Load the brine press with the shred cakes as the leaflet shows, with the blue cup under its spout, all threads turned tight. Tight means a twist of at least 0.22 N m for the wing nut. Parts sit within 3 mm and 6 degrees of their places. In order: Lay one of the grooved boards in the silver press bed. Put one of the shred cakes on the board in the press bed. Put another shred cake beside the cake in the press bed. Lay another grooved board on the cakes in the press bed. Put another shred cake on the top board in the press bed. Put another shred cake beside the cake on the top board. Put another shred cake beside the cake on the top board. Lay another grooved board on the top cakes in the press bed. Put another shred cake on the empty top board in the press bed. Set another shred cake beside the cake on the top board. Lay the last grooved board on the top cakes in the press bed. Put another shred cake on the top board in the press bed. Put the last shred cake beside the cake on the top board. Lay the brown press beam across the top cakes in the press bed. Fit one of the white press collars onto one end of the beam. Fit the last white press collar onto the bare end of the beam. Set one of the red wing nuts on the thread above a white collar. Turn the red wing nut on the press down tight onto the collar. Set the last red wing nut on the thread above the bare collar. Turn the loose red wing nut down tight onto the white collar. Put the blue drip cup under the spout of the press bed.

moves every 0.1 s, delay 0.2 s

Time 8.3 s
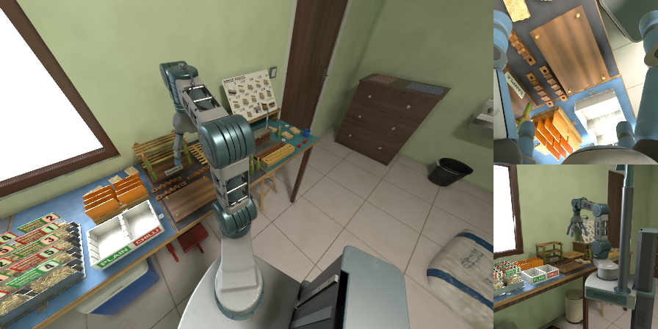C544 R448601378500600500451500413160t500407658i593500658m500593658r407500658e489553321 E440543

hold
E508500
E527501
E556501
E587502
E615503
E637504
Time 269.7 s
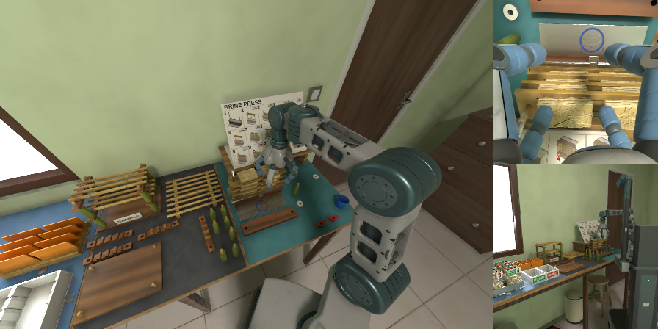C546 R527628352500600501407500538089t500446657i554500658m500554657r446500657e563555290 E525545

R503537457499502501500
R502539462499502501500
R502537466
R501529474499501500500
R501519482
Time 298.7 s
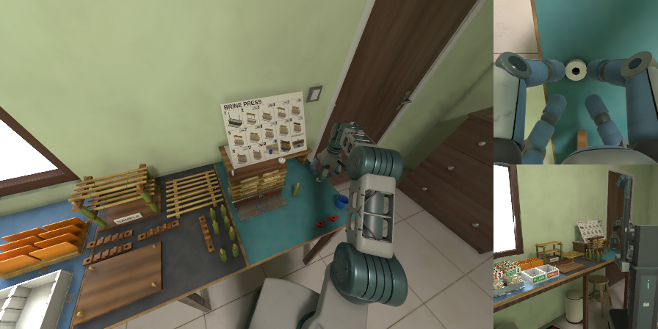C546 R598666395500600500409500541039t500471658i530500657m500529657r471500658e583581327 E525545

R500521501
R500512500
R500504499
hold
Rt500499500
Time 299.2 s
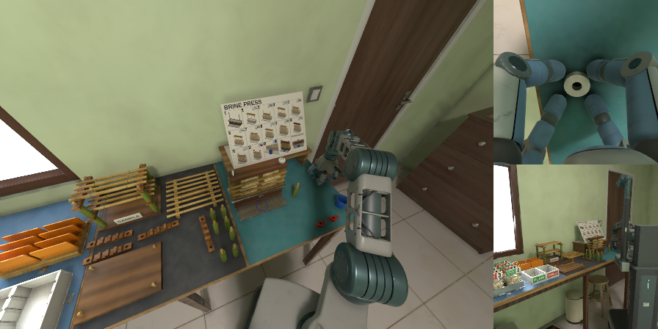C546 R599674395500600500409500541039t500471658i530500657m500529657r471500657e584584329 E525545

Rt500506500i494500500m500494500r506500500
R500500500t500512500i488500500m500488500r512500500
R500499500t500512500i488500500m500488500r512500500
R499499500t500512500i488500500m500488500r513500500
Rt500505497i493500496m500493496r506500496
Rm500493495
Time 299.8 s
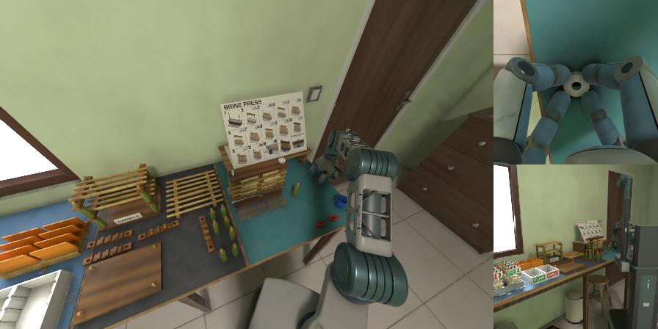C546 R599674395500600500409500541022t500480659i522500658m500521659r479500658e584583329 E525545

Rm500493494r505500495
Rt500504498i494500497m500493497r506500497
Rt500504499i495500499m500495499r506500499
Rt500505498i495500498m500494498r506500498
Ri494500497m500493497r507500497
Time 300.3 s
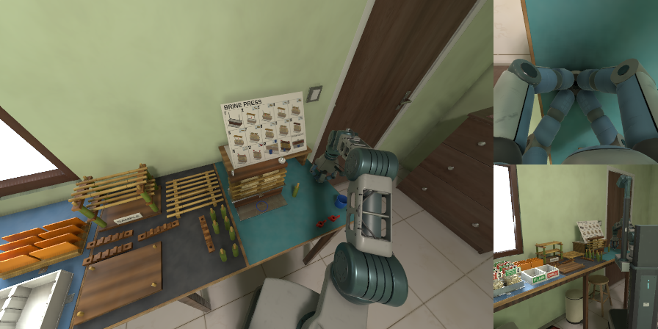C546 R599674395500600500409500541010t500485655i515500654m500515655r486500654e584583329 E525545

Rt500505498i492500496m500492496r508500496
R500500500500500500500i491500496m500491496r509500496
R500490499t500506497i490500495m500490495r510500495
R500476499t500507496i489500494m500489494r511500494
R499458499t500508496i488500493m500488493r512500493
R496446498i487500493m500486493r513500493
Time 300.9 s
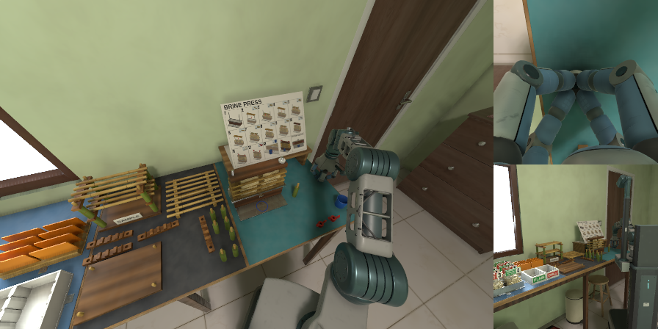C546 R599669394500600500409500541009t500486655i514500655m500514655r486500655e583581327 E525545

R488443493500499500500t500509495i486500492m500485492r514500492
R477446485t500510495i485500491m500484491r516500491
R464457478500498500500t500511494i483500490m500483490r517500490
R455469473
R450477470499498501500t500512494i481500489m500481489r519500489
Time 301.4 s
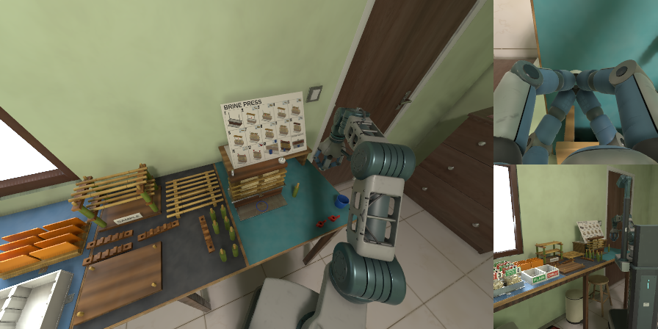C546 R589642389500600501408500539009t500486655i514500655m500514655r486500655e577568317 E525545

R448480469499497501500t500513493i480500488m500480488r520500488
R448482468499497500500t500514492i479500487m500479487r521500487
R447482468499498500500i478500486m500478486r522500486
R447482469499498501500t500515491i477500485m500477485r523500485
R448482469499497501500i476500484m500476484r524500484
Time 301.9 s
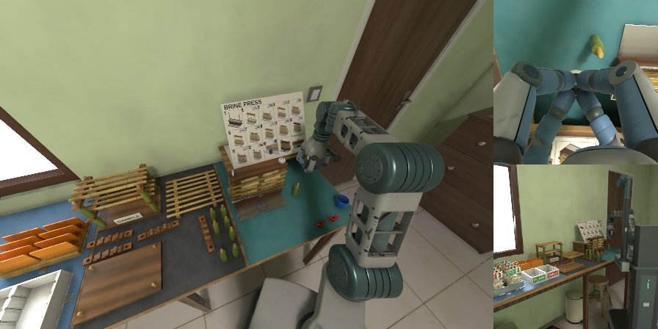C546 R562630372500600501406500535009t500486656i514500655m500514655r486500655e567556300 E525545

R447482469499497500500t500516490m500475483r525500483
R447482468499497500500t500517490i474500483m500474483r526500483
R447483468t500518489i473500482m500473481r527500481
R448483470499498501500i472500481m500472481r528500481
R445483476499497501500t500519488i471500480m500471480r529500480
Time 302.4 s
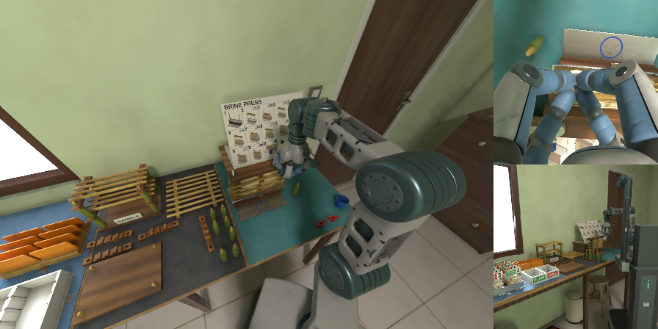C546 R531620353500600501405500531009t500486656i514500655m500514655r486500655e559553287 E525545

R442485483i470500479m500470479r530500479
R440489497499498500500t500520487i470500478m500469478r531500478
R441493511t500521486i469500477m500468477r531500477
R444497523t500522486i468500476m500467476r532500476
R449499528t500522485i467500475m500467475r533500475
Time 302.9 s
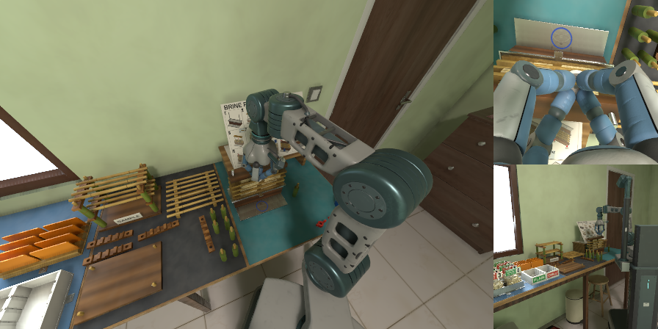C546 R504613349500600500404500528009t500486655i514500655m500514655r486500655e545553291 E525545

R462500524t500523485i466500474m500466474r534500474e460510522
R475501517t500524484i465500473m500465473r535500473e465505508
R487503508e479501500
R497506503e492499497
R502505501
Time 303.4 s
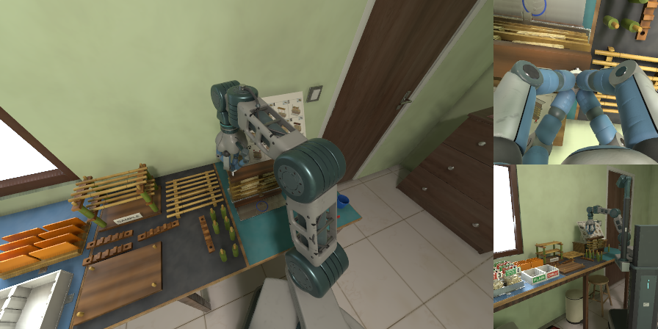C546 R485613359501600499404501527009t500486655i514500655m500514655r486500655e526557301 E525545

R501502500
R500501500501500500500
hold
hold
R500500501500501500500
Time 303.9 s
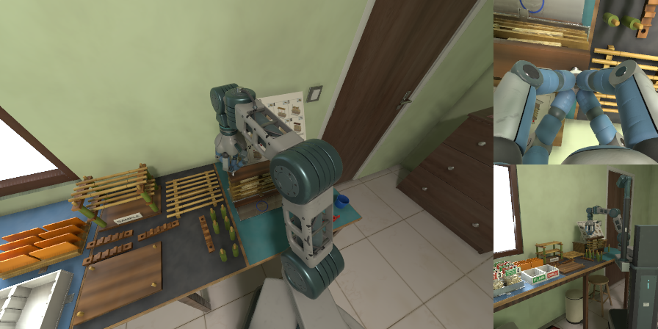C546 R485615360500600500404500528009t500486655i514500655m500514655r486500655e526557300 E525545

R500500501500503500500
R500502501500506500500
R500503500500508500500
R500503500500509500500
R501502500500510500500
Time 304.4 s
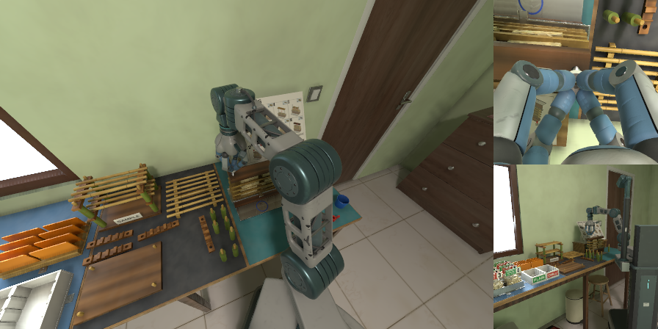C546 R485616360500600500407500537009t500486655i514500655m500514655r486500655e525557300 E525545

R501502500500510500500
R500502500500509500500
R500502500500506500500
hold
hold
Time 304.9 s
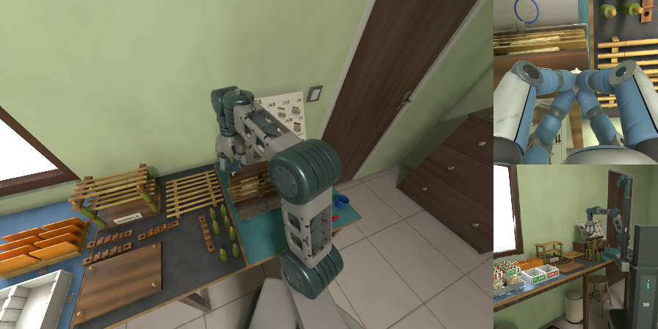C546 R485617360500600500413500550009t500486655i514500655m500514655r486500655e525557300 E525545

hold
hold
R500505500
R500509499
R500510499
R500507500
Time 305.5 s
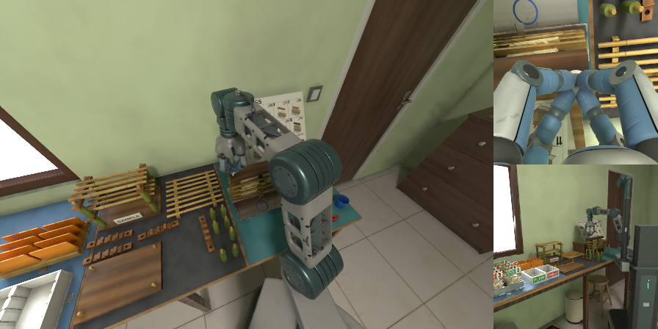C546 R485619360500600500413500550009t500486655i514500655m500514655r486500655e525557300 E525545

R501504500
hold
hold
hold
Rt500521486i469500476m500468476r532500476
Rt500509494i484500489m500483489r516500489
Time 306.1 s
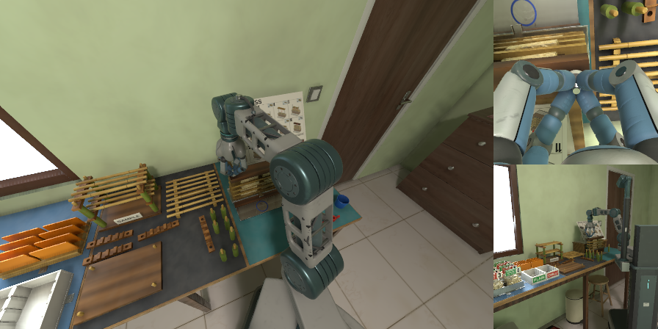C546 R486621360500600500413500550009t500486655i514500655m500514655r486500655e526557299 E525545

Rt500494500i503500499m500503499r497500499
Rt500489502i511500502m500511502r489500502
Rt500487503i513500503m500513503r487500503
Rt500492502i510500503m500510503r490500503
Ri504500501m500504501r496500501
Rt500501500
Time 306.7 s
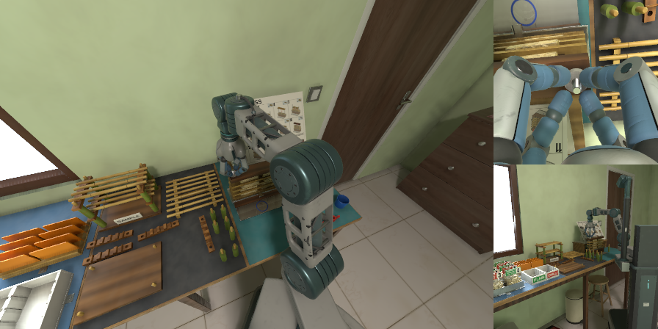C546 R486621360500600500413500550031t500474657i525500657m500525657r475500657e526557300 E525545

Rt500501500
hold
hold
R500490500t500493500i507500500m500507500r493500500
R503482497
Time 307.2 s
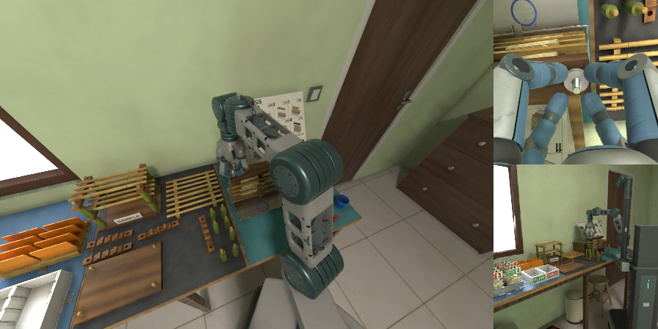C546 R486621360500600500413500550031t500475657i526500657m500525657r475500657e526557300 E525545

R513481486
R524486475
R534495466e537489470
R541504463e543491465
R547513466499499500500e541495464
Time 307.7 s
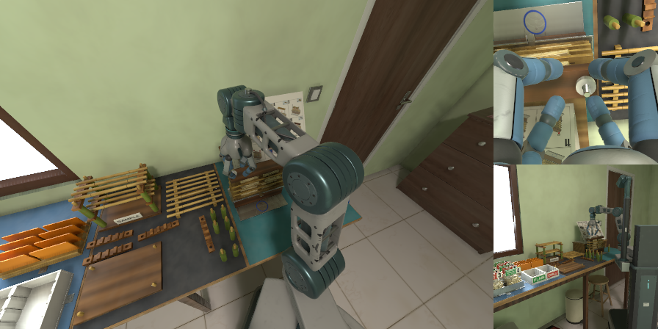C546 R495614351500600501413499550045t500468657i532500657m500532657r468500657e535553290 E525545

R549519472499498500500e536498467
R550525481499497500500
R551529488499497500500
R551531492499497500500
R551531493499497499500
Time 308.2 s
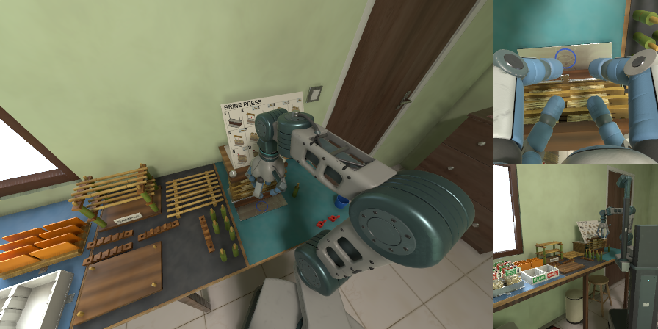C546 R521625338499600501411499546045t500468657i532500657m500532657r468500657e554552274 E525545

R551531494500497499500
R551531494500497500500
R550531494500497500500
R550532494500497499500
R550532495500497499500
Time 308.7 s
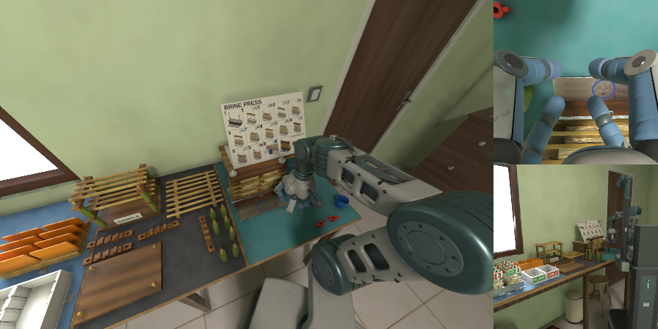C546 R548642335499600500409499541045t500468657i532500657m500532657r468500657e564553269 E525545

R550531494500497499500
R550530494501497499500
R546528495501497500500
R535522496500498500500
R523515497500499499500
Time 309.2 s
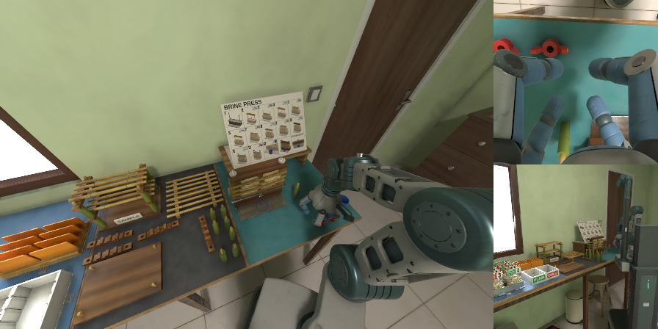C546 R576661332499600500406499535045t500468657i532500657m500532657r468500657e572552274 E525545

R511507499
hold
hold
hold
hold
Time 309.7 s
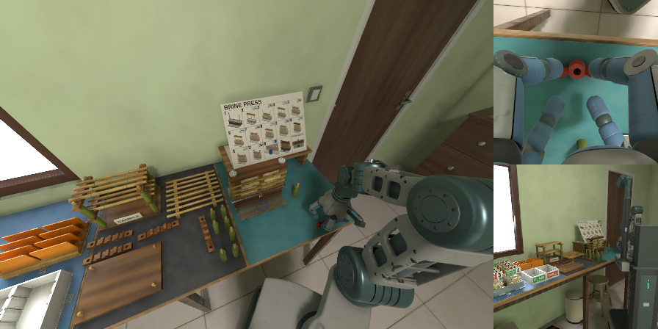C546 R581663331500600500406500535045t500468657i532500657m500532657r468500657e574552276 E525545

hold
R500507499500499500500
R499514499
R499518500
R499519500
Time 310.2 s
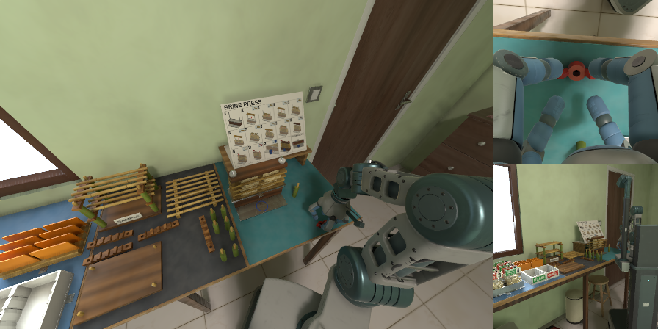C546 R581667331500600500406500534045t500468657i532500657m500532657r468500657e574552278 E525545

R500517499
R500513500e506503510
R500507500
hold
R500500500
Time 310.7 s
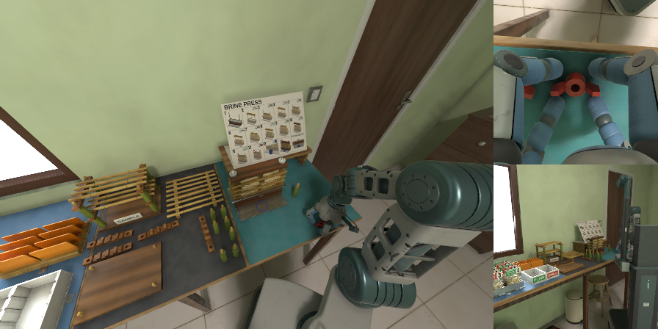C546 R580674331500600500406500534045t500468657i532500657m500532657r468500657e576553285 E525545

hold
hold
hold
hold
hold
hold
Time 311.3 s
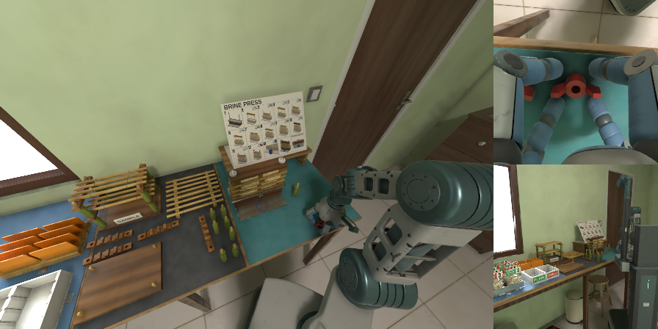C546 R580674331500600500406500534045t500468657i532500657m500532657r468500657e576553285 E525545

hold
hold
hold
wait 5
Rt500504500i496500500m500495500r504500500
Rt500505500
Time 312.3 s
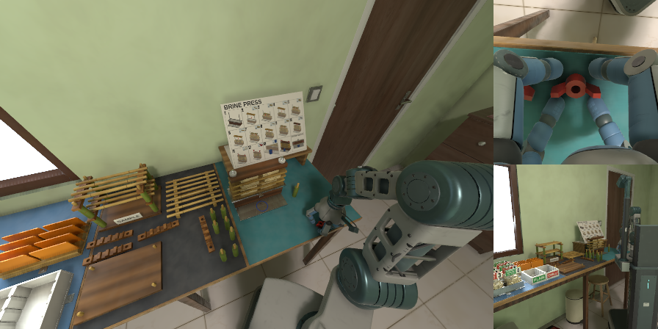C546 R580674331500600500406500534045t500468657i532500657m500532657r468500657e576553285 E525545

Ri496500500m500495500r505500500
Rt500505500i496500500m500495500r505500500
Rt500505500i496500500m500495500r505500500
Rt500505500i496500500m500495500r505500500
Rt500505500i496500500m500495500r505500500
